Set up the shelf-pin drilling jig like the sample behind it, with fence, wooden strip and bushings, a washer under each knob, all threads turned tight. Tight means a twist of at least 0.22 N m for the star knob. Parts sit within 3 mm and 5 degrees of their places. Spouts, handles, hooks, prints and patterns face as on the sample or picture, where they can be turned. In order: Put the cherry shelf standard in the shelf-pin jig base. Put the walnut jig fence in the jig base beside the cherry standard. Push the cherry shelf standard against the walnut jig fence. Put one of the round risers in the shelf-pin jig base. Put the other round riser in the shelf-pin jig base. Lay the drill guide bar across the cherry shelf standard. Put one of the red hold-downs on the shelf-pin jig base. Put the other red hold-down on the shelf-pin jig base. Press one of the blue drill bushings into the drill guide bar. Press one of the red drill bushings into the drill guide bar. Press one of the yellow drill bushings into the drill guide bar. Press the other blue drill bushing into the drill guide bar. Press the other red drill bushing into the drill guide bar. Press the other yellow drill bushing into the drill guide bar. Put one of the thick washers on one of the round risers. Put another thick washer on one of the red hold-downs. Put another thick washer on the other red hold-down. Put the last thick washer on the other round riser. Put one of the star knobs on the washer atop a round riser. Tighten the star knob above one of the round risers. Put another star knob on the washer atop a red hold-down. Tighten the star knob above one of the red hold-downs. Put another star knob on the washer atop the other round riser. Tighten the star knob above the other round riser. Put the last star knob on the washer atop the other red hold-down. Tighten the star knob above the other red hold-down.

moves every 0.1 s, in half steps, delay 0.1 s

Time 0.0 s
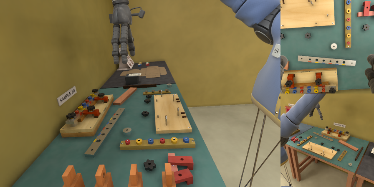C521 R484517413500600500481500402152t500408677i515590678m485590678e560411493

R501498496
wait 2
R503498499e494500504
Re492496504
Re492496505
Re490496505
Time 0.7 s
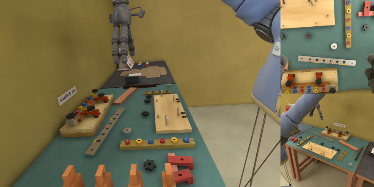C521 R484517413500600500481500402152t500408677i515590678m485590678e560411493

Re490492505
Re487490506
Re487490506
R501500496e485490505
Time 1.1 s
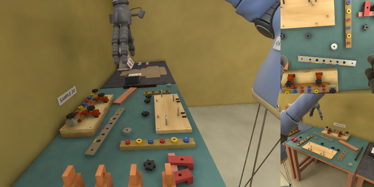C521 R484517413500600500481500402152t500408677i515590678m485590678e558408494

Re485488507
Re483486507
Re485486507
R503498497e485486507
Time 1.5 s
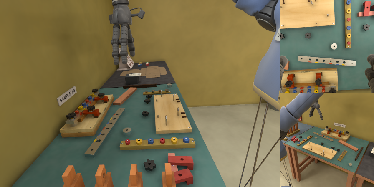C521 R484517413500600500481500402152t500408677i515590678m485590678e554404495

Re482486508
Re480484508
Re481482506
Re481484506
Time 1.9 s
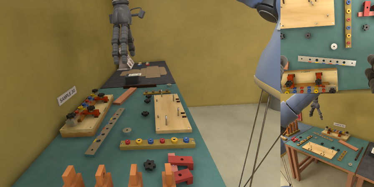C521 R484517413500600500481500402152t500408677i515590678m485590678e551399496

R503498497e483484507
Re483484507
Re482484504
Re482484504
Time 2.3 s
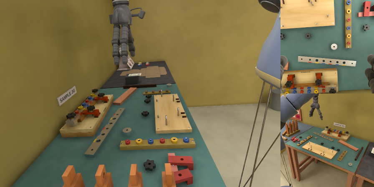C521 R484518413500600500481500402152t500408677i515590678m485590678e548396496

Re482486504
Re483486505
R503496497e484486503
Re484486503
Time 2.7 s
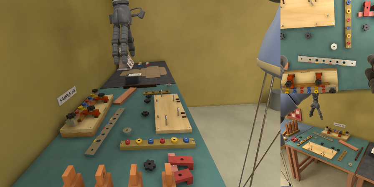C521 R484517413500600500481500402152t500408677i515590678m485590678e545392496

Re484486503
Re484488503
Re484488503
Re484488503
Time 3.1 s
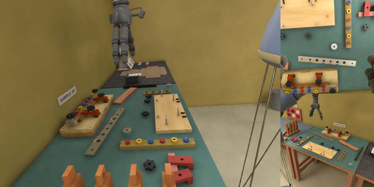C521 R484517413500600500481500402152t500408677i515590678m485590678e541388496

Re485486501
Re485488501
R503496499e489492502
Re490494503
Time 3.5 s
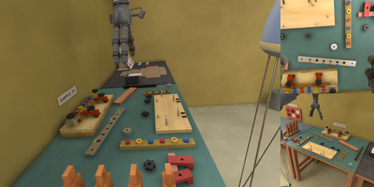C521 R484517413500600500481500402152t500408677i515590678m485590678e538383496

R503496497e493496502
Re493496502
hold
Re495500502
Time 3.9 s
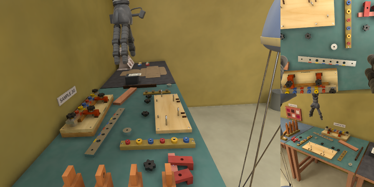C521 R484517413500600500481500402152t500408677i515590678m485590678e537382496

hold
hold
hold
hold
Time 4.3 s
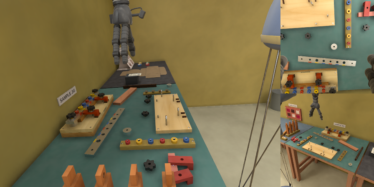C521 R484517413500600500481500402152t500408677i515590678m485590678e536381496

R501504503500498500500t500502500i500498500m500498500
R498516510500494500500t500511500i500489500m500489500
R497524526500490500500t500512500i500488500m500488500
R493530542500484500500t500511499i500489499m500489499
R491532554502478501500t500508499i500490499m500490499e509516529
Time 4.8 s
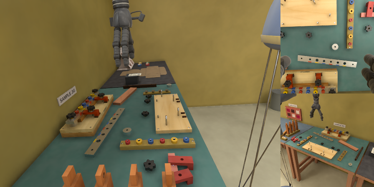C521 R484521416500600500485500401141t500417677i515581679m485581679e536384498

R488530562502474501500t500506500i500489500m500489500
R488526564500474500500t500506500i500488500m500488500e514540550
R489526566500474500500t500506500i500488500m500488500e516550557
R489528566499474502500t500507500i500488500m500488500e517546553
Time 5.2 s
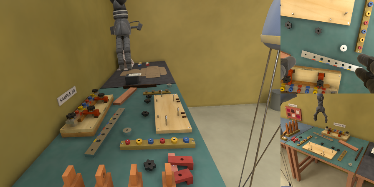C521 R481528429500600500503500400119t500426677i515568678m485568678e539389506

R487526565501474503500t500508500i500488500m500488500e518548551
R490526564502474501500t500508500i500488500m500488500e516544544
R490526564502474501500t500509500i500488500m500488500
R487526565502474501500t500509500i500489500m500489500
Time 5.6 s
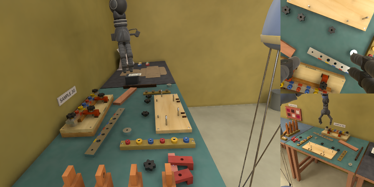C521 R477535447500600500526500403093t500436677i515552678m485552678e544399518

R488528564502474501500t500510500i500495500m500495500e517534534
R489526566500474500500t500510500i500495500m500495500e522548544
R489526566500474500500t500510500e521538537
R488528568501476503500t500502500e517532530
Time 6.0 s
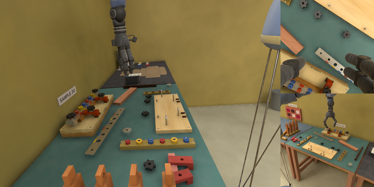C521 R475541459500600500542500409076t500447677i515544678m485544678e547404524

R488530564501474503500t500512499i500489499m500489499e519546535
R489530566502474501500t500505500i500499500m500499500e515546529
R490532564502474501500i500501500m500501500
R488530562502474501500e515542524
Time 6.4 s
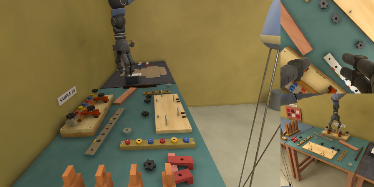C521 R472548475500600500559500419058t500457676i515537678m485537678e551412531

R488532562500476500500i500503500m500503500e515548524
R490534564499476502500
R488534562501476503500
R490534558502476501500
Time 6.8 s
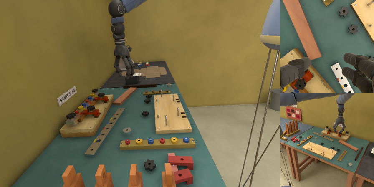C521 R468557491500600499575500434063t500456677i515542678m485542678e555420536

R490538558502476501500e506546513
R490542558501478503500e506550513
R492546559501478503500e499540504
R489546554501478503500
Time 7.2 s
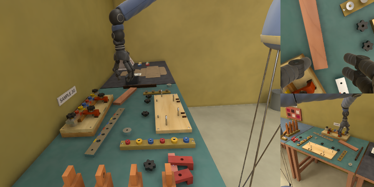C521 R466565503500600500584500446063t500456677i515542678m485542678e556426538

R491552548500480500500e496552501
R491556542500484500500e497564503
R495560537501486503500
R497556526501488503500
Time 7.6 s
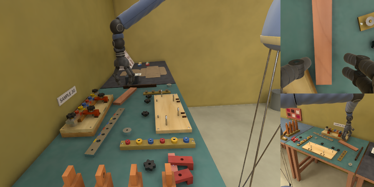C521 R463577514500600499592499460063t500456677i515542678m485542678e555436539

R498550516502492501500
R500536506
R499522502
R503510499
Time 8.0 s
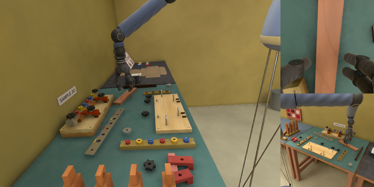C521 R462589519500600500594500466063t500456677i515542678m485542678e553443537

hold
hold
hold
hold
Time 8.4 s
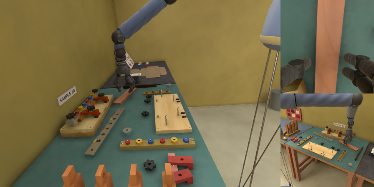C521 R463590519500600500594500465063t500456677i515542678m485542678e553444537

R501494496
R502492494
hold
hold
hold
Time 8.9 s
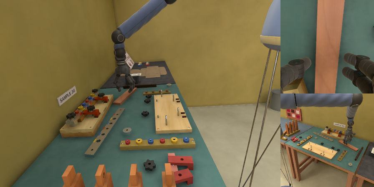C521 R463590518500600500594500465063t500456677i515542678m485542678e553443537

R504508501
R504520506
R504530506
R504530501
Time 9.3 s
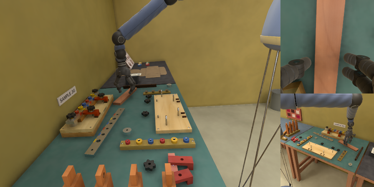C521 R463593519500600500594500466063t500456677i515542678m485542678e553445537

R503526499499498502500
R501514498t500504500i500496500m500496500
R503506499500500500500t500505500i500495500m500495500
Rt500505500
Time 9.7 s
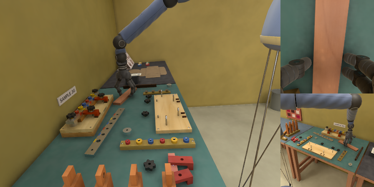C521 R463599520499600500594500466058t500459677i515540678m485540678e553449536

R501498496t500505500i500495500m500495500
Rt500505500i500495500m500495500
Rt500506499i500496500m500496500
Rt500518495i500487497m500488497
Rt500529490i500479494m500479494
R504482495t500532489i500476493m500476493
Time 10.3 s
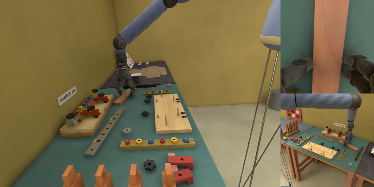C521 R463599520500600500594500466051t500463677i515536678m485536678e552449536

R510464489500498500500t500532489i500475493m500475493e505480504
R529448472500496500500t500531489e516466514
R550440450500494500500m500476493
R564446434500492500500t500530490i500476494
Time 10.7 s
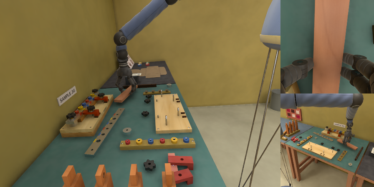C521 R467592516499600500595501468050t500464676i515536678m485536678e555444538

R571456426500492500500
R575466421501492498500
R576470419499490497500e525498520
R577474417499490497500t500529491i500477494m500477494
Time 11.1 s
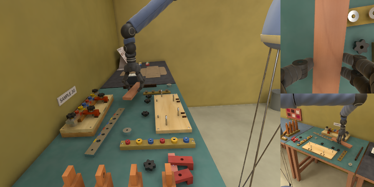C521 R482583500499600500597501474050t500464676i515536678m485536678e563438544

R581478419498490499500t500528491e525512520
R579480416498490499500
R581482419499490497500
R579484418499490497500
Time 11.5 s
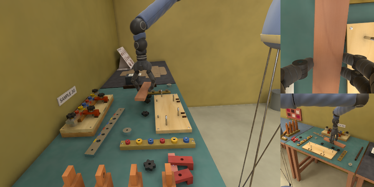C521 R499579482498600500598501481050t500464676i515536678m485536678e568439548

R579488416501490498500
R579490416501492498500e483504489
R579494418499492497500e479502486
R578500420499490497500e476510483
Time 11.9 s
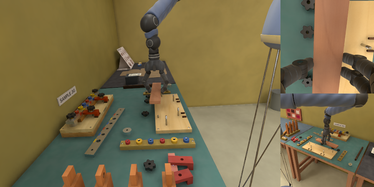C521 R519577463499600500599501489050t500464676i515536678m485536678e564439546

R572504424498490499500
R555512443500494500500
R534516465501496498500
R517510483
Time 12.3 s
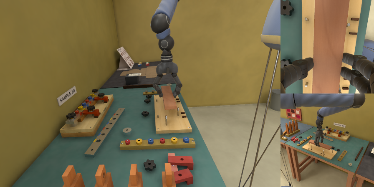C521 R530580451499600500600501494050t500464676i515536678m485536678e560442542

R505502493
hold
hold
R501508496
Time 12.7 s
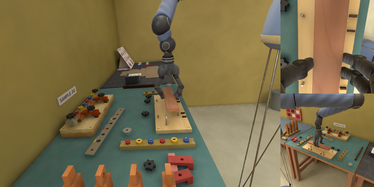C521 R531581450500600500600500494050t500464676i515536678m485536678e558444541

R499520496498500499500
R499530496e499518496
R499534497500500500500
R501536498
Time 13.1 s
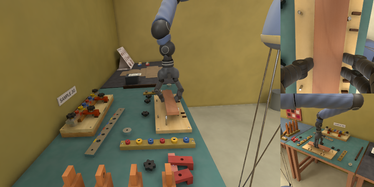C521 R531586450500600499600500495050t500464676i515536678m485536678e558447540

R503534499
R503522497
R501512498
R501508498
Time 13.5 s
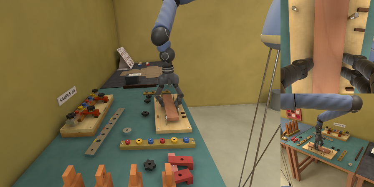C521 R531593450500600499600500494050t500464676i515536678m485536678e557452539

R501506498
hold
R503498497
hold
